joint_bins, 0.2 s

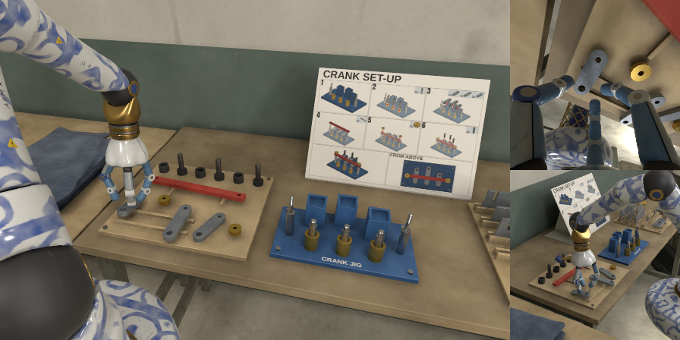R joints -53 39 -43 106 33 58 83, 444 154 48, -16 0 -99, 0 -100 0, 36, tips 0 -43 146, 15 9 147, -16 9 147. Torso joints 513. Base. Camera -106 -269 537, 81 20 -54, 24 -97 0

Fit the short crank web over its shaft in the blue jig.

130 131 130 126 130 126 127 64 128 128 128 128 128 128 128 128 128 128 128 128 128
